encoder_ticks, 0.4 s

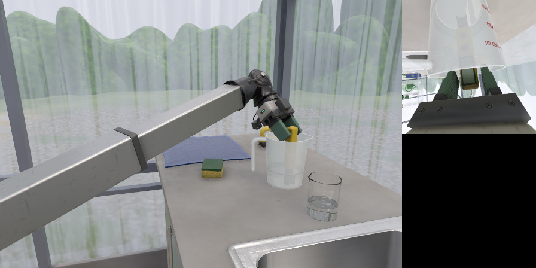R joints 18 104 287 319 -46 -101 -99, 959 -457 1064, -23 -67 -71, 95 -32 0, 46. Camera 152 -662 1288, 82 51 -27, 53 -85 -2
2247,3230,287,319,1528,902,920,46

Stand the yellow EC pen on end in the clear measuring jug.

2246,3234,288,320,1527,899,919,46
